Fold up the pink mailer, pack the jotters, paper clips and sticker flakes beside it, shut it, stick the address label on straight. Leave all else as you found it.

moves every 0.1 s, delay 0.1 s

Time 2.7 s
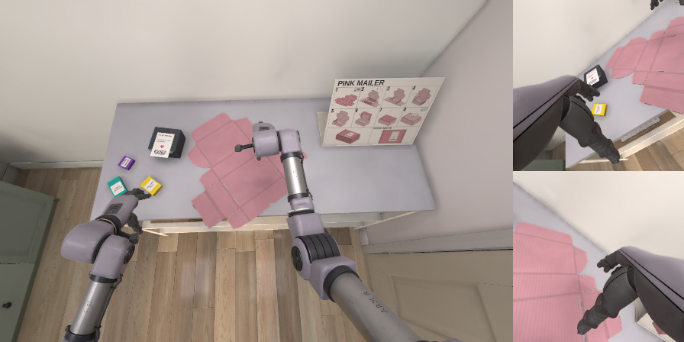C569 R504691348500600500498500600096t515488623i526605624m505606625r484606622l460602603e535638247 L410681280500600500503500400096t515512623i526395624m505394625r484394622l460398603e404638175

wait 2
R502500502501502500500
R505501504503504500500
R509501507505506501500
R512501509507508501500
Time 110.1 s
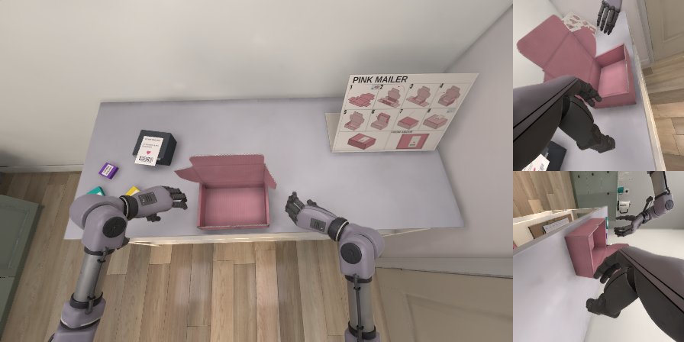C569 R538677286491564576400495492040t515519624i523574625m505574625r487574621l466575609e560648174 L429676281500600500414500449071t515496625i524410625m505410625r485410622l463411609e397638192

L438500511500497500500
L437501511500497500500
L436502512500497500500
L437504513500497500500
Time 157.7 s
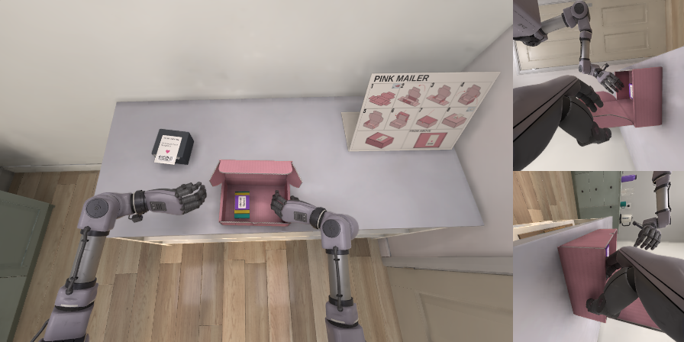C569 R527691291480565573403494478041t515519624i523575625m505576625r487575621l466576609e553652186 L454666294556550566417528549041t515481625i523424626m505425626r487424622l466424610e402641198

R517471477491511512500 L486494504467480487500
R527478490483518519500 L489494508468480485500
R536481497478522524500 L494494513469480483500
R537483499477522526500 L497494517469481482500
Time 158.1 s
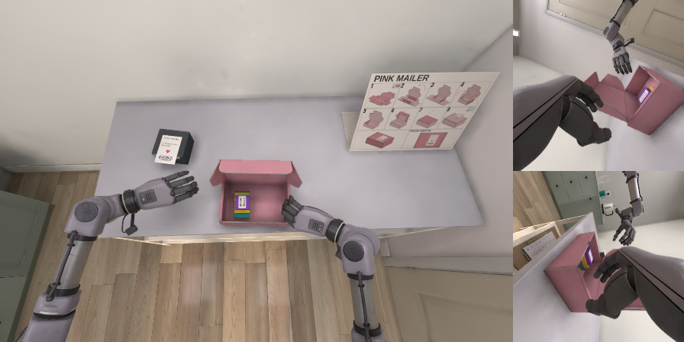C569 R537680283479574564405470504042t515518624i523575625m505576625r487575621l466576609e573647173 L449664297551570550420560498042t515482625i523424626m505425626r487424622l466424610e394636195

R535484501476522528500 L497494519469481480500
R533484505477521528500 L498494519470481479500
R526483513478520529500 L499496518472482478500
R519483522479519530500 L501496517473482476500
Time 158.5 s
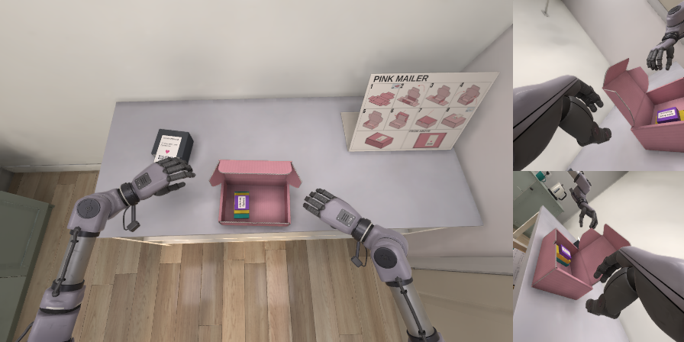C569 R550673284463581545430444544042t515518624i523575625m505576625r487575621l466576609e602636175 L448661304561571534447569451042t515482625i523424626m505425626r487424622l466424610e397638197

R514483529479518531500 L504498516474483474500
R512483531479517531500 L508499514474483473500
R511484530480516531500 L511501512475484473500
R510485530480516532500 L512501512476484472500
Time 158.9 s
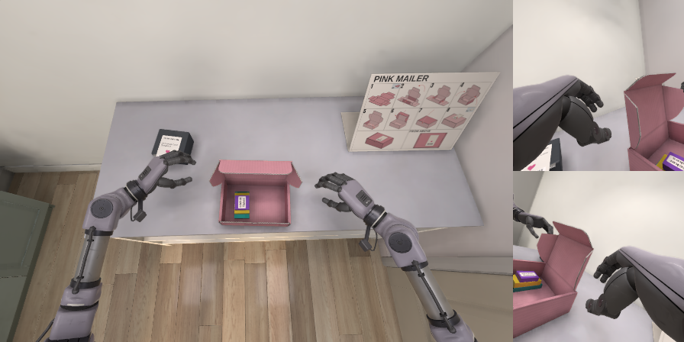C569 R554666296438571534472440575042t515518624i523575625m505576625r487575621l466576609e609634184 L452660310579556526488556418042t515482625i523424626m505425626r487424622l466424610e406643197

R502489529480515533500 L511502512478484470500
R492493527481514533500 L511501512480485469500
R483496526482513534500 L511502510481486471500
R480497525483513534500 L510502508484488475500
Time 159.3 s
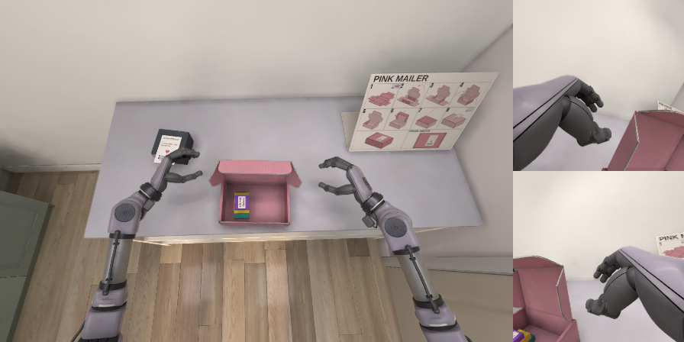C569 R552661306418548532510457590042t515518624i523575625m505576625r487575621l466576609e603640188 L456659314590530530521530407042t515482625i523424626m505425626r487424622l466424610e416648196

R481498521485511531500 L506502504491493485500
R483500517488509526500 L502501501
R489500510493506515500
L500500500500500500500
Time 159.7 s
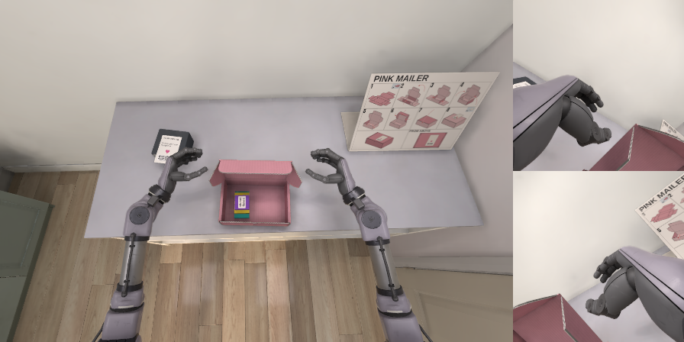C569 R544659315409518538536486592042t515518624i523575625m505576625r487575621l466576609e581650193 L458659316592518536533514407042t515482625i523424626m505425626r487424622l466424610e426651195

R500500500500500500500 L501500500
hold
hold
hold
